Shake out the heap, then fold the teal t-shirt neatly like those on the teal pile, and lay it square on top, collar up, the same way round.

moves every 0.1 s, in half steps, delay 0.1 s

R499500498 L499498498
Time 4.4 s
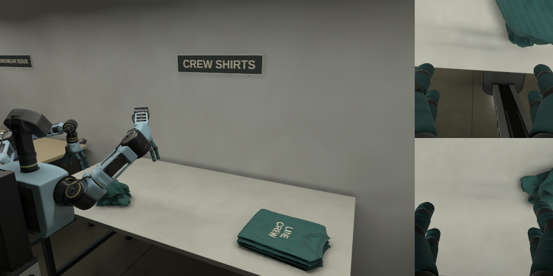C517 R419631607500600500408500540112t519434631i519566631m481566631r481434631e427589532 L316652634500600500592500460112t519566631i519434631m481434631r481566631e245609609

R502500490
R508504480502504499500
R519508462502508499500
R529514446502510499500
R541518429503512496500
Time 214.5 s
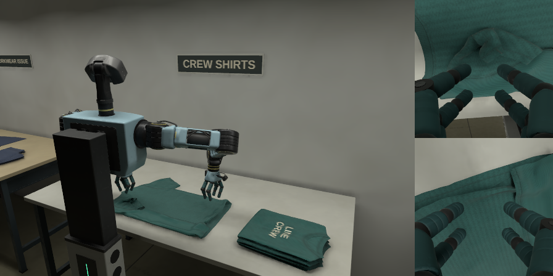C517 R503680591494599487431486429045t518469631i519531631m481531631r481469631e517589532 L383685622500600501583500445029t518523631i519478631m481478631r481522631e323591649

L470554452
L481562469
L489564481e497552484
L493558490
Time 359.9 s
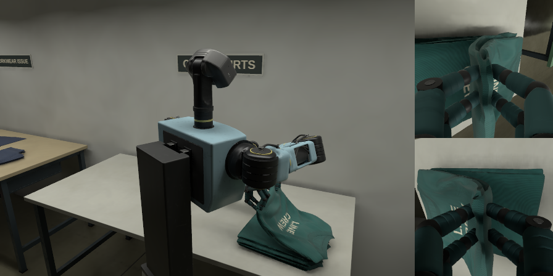C517 R553661532527595484420532550004t518488629i519508627m481510629r481489630e583582485 L579661573548582470570443456004t519512629i519491628m481491628r481511630e478597598

R490518503 L490518503
R490518503 L490516503501500502500
R490518503501500502500 L489516501
R490516503 L490518503
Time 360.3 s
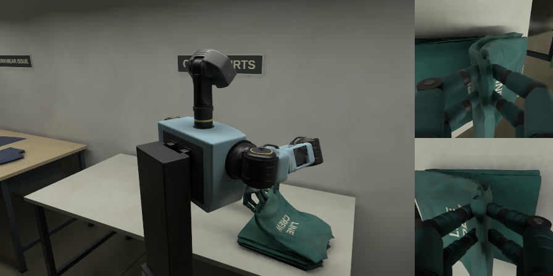C517 R551664532526595483419531550004t518488629i519508627m481510629r481489630e582584486 L577664574548583470570444456004t519512629i519491628m481491628r481511630e477598598

R490516503 L490518503
R489518501503500501500 L490518503501500502500
R489518501m500469479 L490518503
R489518501 L490518503503500501500
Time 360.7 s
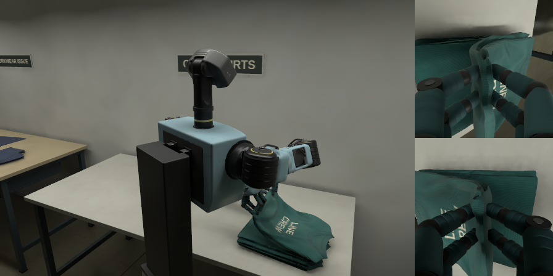C517 R549667533526595484419531550004t518488629i519508627m481510629r481489630e580586487 L575667575547583471571444456004t519512629i519491628m481491628r481511630e476599597

R492518502501498502500 L491518500
R492518502e492506506 L491516500
R492518502503500501500 L491518500501500502500e504500500
R492518502503500501500 L490518503
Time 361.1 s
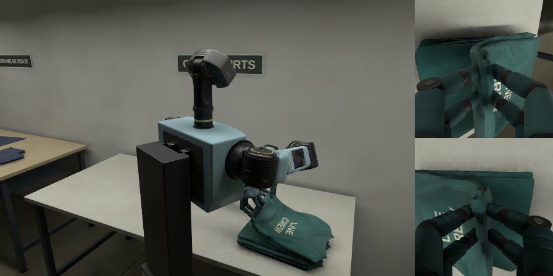C517 R548671534525595484419530550004t518488629i519508627m481510629r481489630e579588488 L574671576547584471571445456004t519512629i519491628m481491628r481511630e475600597

R491518500 L492518502501500502500
R492518502502500504500 L492518502501500502500
R490518503i500471481 L491518500
R492518502 L491518500502500504500
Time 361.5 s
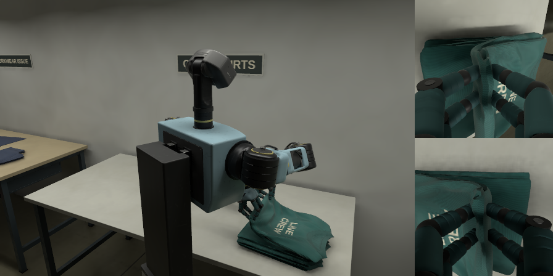C517 R546674535524596485419529551004t518488629i519508627m481510629r481489630e577590489 L572674577546584471571446455004t519512629i519491628m481491628r481511630e476601597

R491520500 L491518500
R491520500503500501500 L492518502
R491520500 L492518502503500501500
R491518500 L492518502
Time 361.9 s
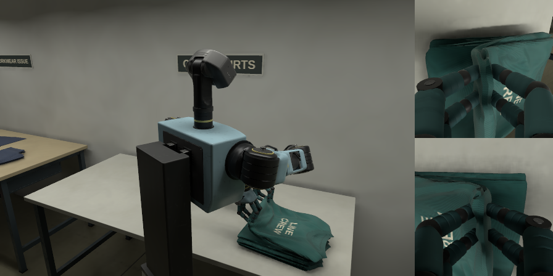C517 R545678535523596485418528551004t518488629i519508627m481510629r481489630e576592490 L571678577545585472572447455004t519512629i519491628m481491628r481511630e476602597

R492518502501500502500 L491518500
R492518502 L491518500501500502500
R492518502502500504500 L492518502
R494520501 L494518501501500502500
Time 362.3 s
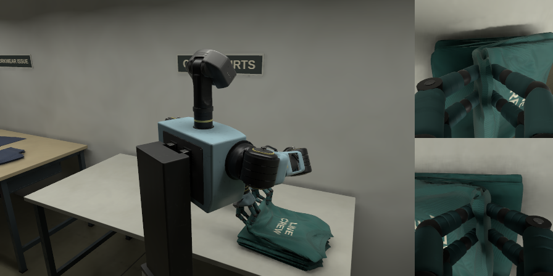C517 R544682536523596486418527551004t518488629i519508627m481510629r481489630e574595490 L570682578544585473572448455004t519512629i519491628m481491628r481511630e475603596

R494520501 L494518501
R492520502 L492520502503500501500
R492518502 L492520502
R492518502 L492518502501500502500
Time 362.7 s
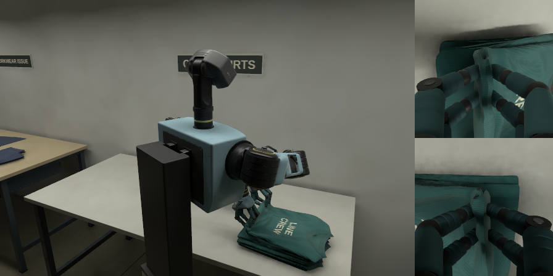C517 R542685537521597486418526551004t518488629i519508627m481510629r481489630e573597491 L569685579544586473573449454004t519512629i519491628m481491628r481511630e475604596

R494516501502500499500 L494516501501500502500
R494516501 L494514501
R496512500e492518497 L496512500503500501500
R496508500e495520494 L496508500
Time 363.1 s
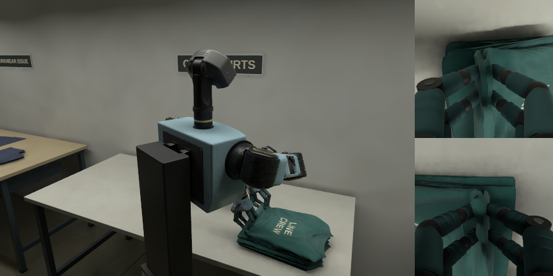C517 R541688537522597486418526551004t518488629i519509627m481510629r481489630e571599491 L567688579543586473573449454004t519512629i519491628m481491628r481510630e476605595

hold
R498502496
hold
hold
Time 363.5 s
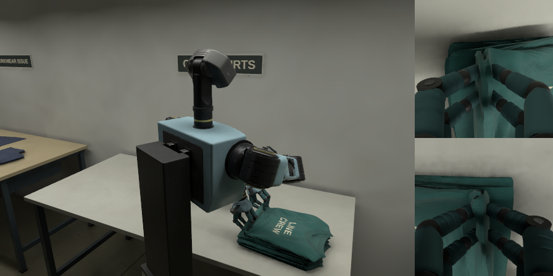C517 R541690538522597487418526551004t518488629i519509627m481510629r481489630e570602491 L567690580543587474573450454004t519512629i519491628m481491628r481510630e476606595

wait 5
R497500499i500472482m500469480r500532478 L498500496i500529481m500530481r500467477
R496500502t500514494i500481490m500479489r500523487 L495500498499498503500t499485493i500520489m500520489r500477486
R493500503t500499500i500501500m500498499r500503498 L491500500t499501499i500500499m500501499r500497497
R489498505t500491502i500512503m500510502r500490501 L488498503t500509502i500489503m500490503r500509501
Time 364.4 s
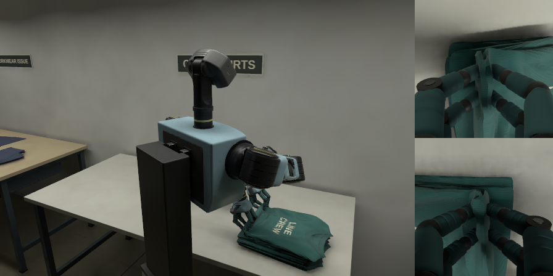C517 R541690538522597487418526551005t518488629i519509628m481511629r481489630e570602491 L567690580542587474573450454005t519512629i519491628m481490628r481511630e476606595

R486498507501500502500t500485502i500519503m500517502r500483501 L485498505t500516502i500481503m500482503r500517501
R484498508t500489502i500515503m500514502r500486502 L484498508t500512502i500485503m500486503r500514502
R482498509502500504500t500488501i500514502m500514501r500485501 L482498509t500512500i500485501m500485501r500515501
R482498509t500495500i500506500m500506500r500494500 L482496509t500504500i500494500m500494500r500506500
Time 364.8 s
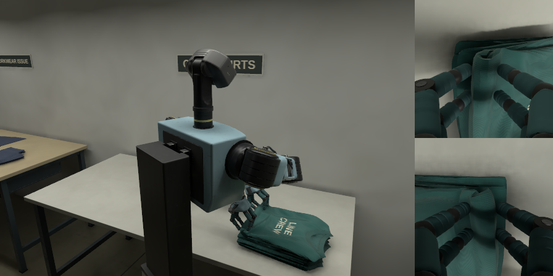C517 R538690539521597487418525551032t518475631i519524631m481523631r481477631e568602492 L564690581542587474574451455032t519525631i519477631m481477631r481523631e474605596

R481498507504500503500t500493500i500507500m500507500r500493500 L482496509t500506500i500493500m500492500r500507500
R481498507e489512501 L482498509t500505500i500495500r500505500
R482498509504500503500t500494500i500507500m500507500r500493500 L484498508t500507500i500493500m500493500r500507500
R482498509t500495500r500495500 L483498506
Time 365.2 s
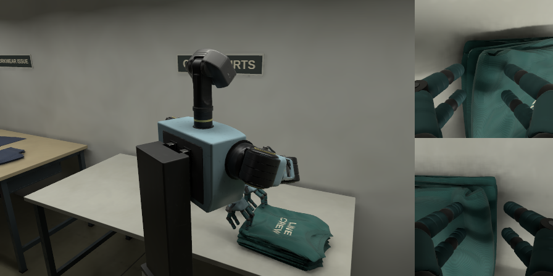C517 R535690541520597488418523552048t518468631i519532631m481531631r481468631e566603492 L561690583542587474574451455047t519532631i519468631m481468632r481531631e471605596

R484498508502498504500t500494500i500506500m500507500r500494500 L483496506t500505500i500494500m500494500r500506500
R485498505t500495500i500505500r500495500e489510501 L485498505t500505500i500494500m500495500r500506500
R488498503i500504500m500504500r500496500e491510500 L488498503i500496500
R492498502 L490498503
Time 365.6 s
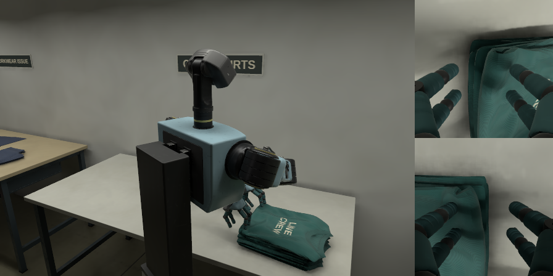C517 R532689543518598489417521551060t518461631i519538631m481538631r481462631e564605493 L558689585542587474574450455060t519538631i519462631m481462632r481538631e469604597

Lr500501500
L497498499
hold
hold
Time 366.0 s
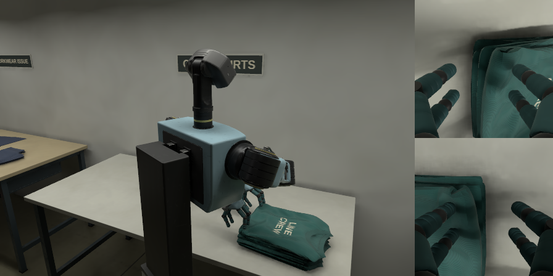C517 R531689544518598489417521551064t518460631i519540631m481540631r481460631e563606493 L557689585542587474574450455064t519541631i519460631m481460631r481540631e468604597

R499494498t500499500i500502500m500501500r500498500 L499492498t500501500i500498500m500498500r500501500
R501486497t500497500i500503500m500503500r500497500 L499486498t500503500i500497500m500497500r500503500
R501476497501502502500 L499476498
R501468497t500496500i500504500m500505500r500496500 L500468496501502497500t500504500i500496500m500496500r500504500
R500460496 L501460497
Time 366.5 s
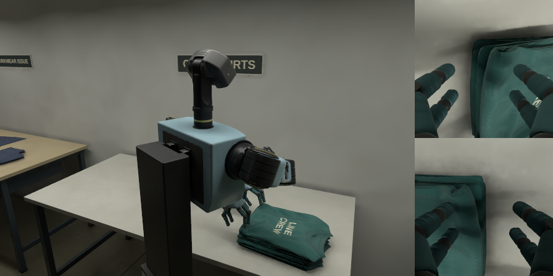C517 R531687544518598489417521551068t518458631i519542631m481542631r481458631e564605493 L557688585542587474574451455068t519543631i519458631m481458632r481542631e467603597

R500456496t500496500i500505500m500505500r500495500 L499454498t500504500i500495500m500495500r500504500
R498452496m500503500 L499452498
R498452496t500496500i500504500m500504500r500496500 L499450498t500503500i500496500m500496500r500504500
R501452497 L501450497
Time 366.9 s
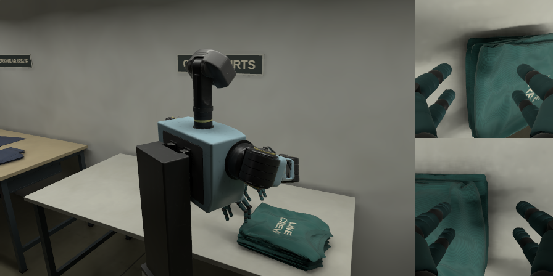C517 R531680544517598489417520552076t518454631i519546631m481546631r481454631e567602492 L557680586543587474573450454077t519547631i519454631m481454632r481546631e464600599

R501452497499500498500t500497500i500504500m500504500r500496500 L501450497t500503500i500496500m500496500r500504500
R500452496r500497500 L501450497501500502500i500497500
R500450496t500497500i500504500m500504500r500496500 L502450495t500504500i500496500m500496500r500504500
R501450493499500498500 L503450496
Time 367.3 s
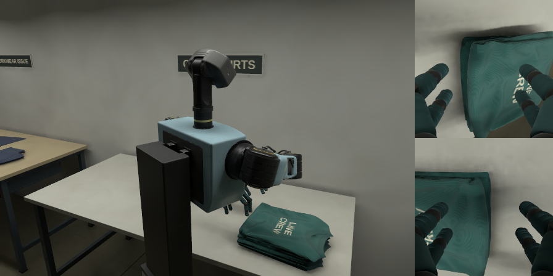C517 R532672544518598489417521552083t518450632i519550631m481550631r481450631e569598493 L558672586543587474573450454083t519549631i519450631m481451632r481549631e463596600

R502450495t500496500i500503500m500503500r500496500 L503450496t500504500i500496500m500496500r500504500
R502452495 L503452496
R501452493499500498500t500496500i500504500m500504500r500497500e506474504 L504452498t500503500i500496500m500496500r500504500
R503452492e508472503 L504452498
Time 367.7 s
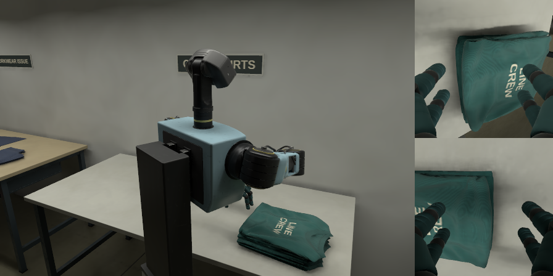C517 R532664543518598489417521552089t518447632i519552632m481552631r481447631e571595493 L558664586542587474574451454090t519553631i519447631m481447632r481552631e461593600

R503452492499500498500t500497500i500504500m500504500r500497500 L505450497501500502500t500503500i500497500m500497500r500504500
R503452492 L505450496
R503452492499500498500t500497500i500504500m500503500r500496500 L506450495t500504500i500497500m500497500r500504500
R502452490 L506450495
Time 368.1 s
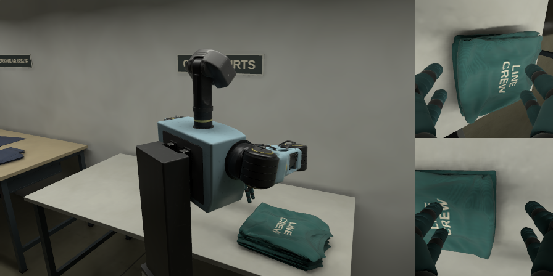C517 R532655542519598489417522552097t518443632i519557632m481557632r481444632e573590492 L559655586542587475574451454097t519557631i519444631m481444632r481557631e461591601

R502452490t500497500i500503500m500503500r500496500 L507450497t500503500i500496500m500496500r500503500
R504452489497500499500 L507450497
R504452489t500497500i500503500m500504500r500497500 L506452495501500502500t500503500i500496500m500496500r500503500e511478504
R504452489498500496500 L506452495i500498500e512482503
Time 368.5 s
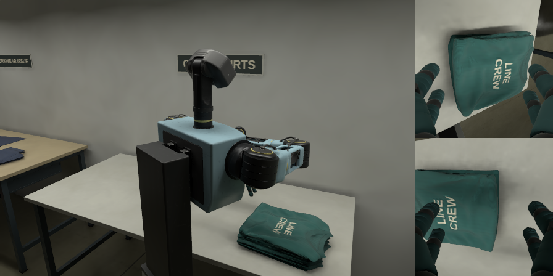C517 R533647541520597488417523552104t518440632i519560631m481560631r481440631e575587492 L560647586541587475574451454105t519560631i519440631m481440632r481560631e461589601

R504452489t500497500i500504500m500504500r500497500e503464501 L508450494t500503500i500497500m500497500r500503500e512482503
R504452489e506450499 L509450496
R504452489t501497500i500503500m500503500r500497500e506444499 L509450496t500503500i500497500m500498500r500503500
R504456489e504452498 L507456497501500502500e505490502
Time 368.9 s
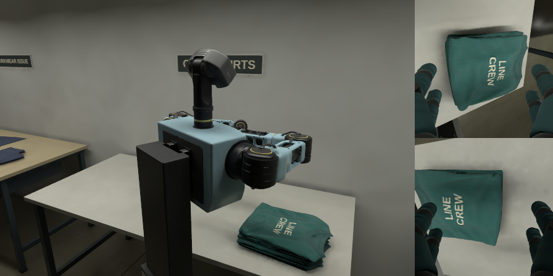C517 R534638540521597488418524551111t518437631i519564631m481564631r481437631e576581492 L561638585541588475574452453111t519564631i519436631m481436632r481564631e463585602

R504460489497502499500t500498500r500498500e501456497 L507460497m500498500r500502500e512490501
R502468490e501470497 L505470496
R501476493e501480497 L505476496
R500486496 L503486496
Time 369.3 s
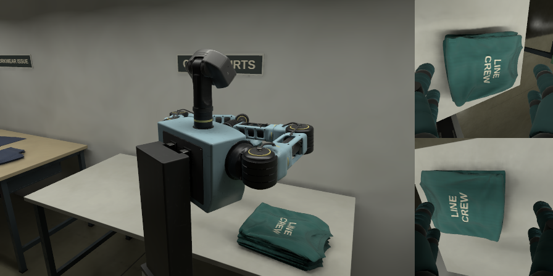C517 R534631538521597487418525552112t518434631i519566631m481566631r481434631e576573491 L563631585540588475575453453112t519566631i519434631m481434631r481566631e464583602

hold
hold
hold
hold
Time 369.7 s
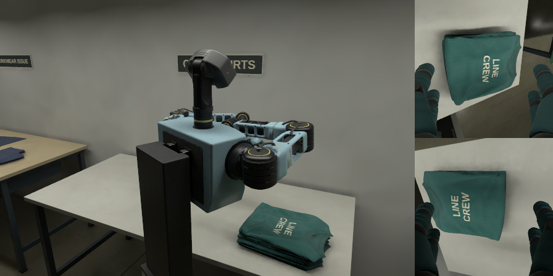C517 R534629538521597486418525552112t518434631i519566631m481566631r481434631e576572491 L563630585540588475575453453112t519566631i519434631m481434631r481566631e465583602

hold
hold
hold
hold
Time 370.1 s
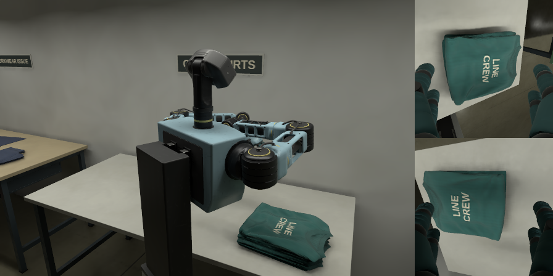C517 R534630538521597486418525552112t518434631i519566631m481566631r481434631e576572491 L563630585540588475575453453112t519566631i519434631m481434631r481566631e465583602

hold
hold
hold
hold
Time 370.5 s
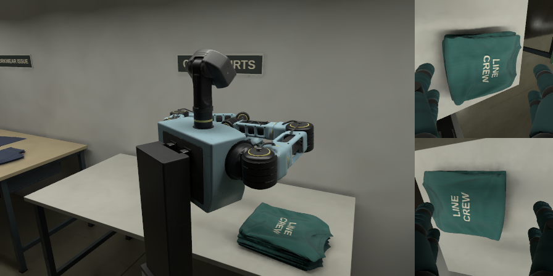C517 R534630538521597486418525552112t518434631i519566631m481566631r481434631e576572491 L563630585540588475575453453112t519566631i519434631m481434631r481566631e465583602

done
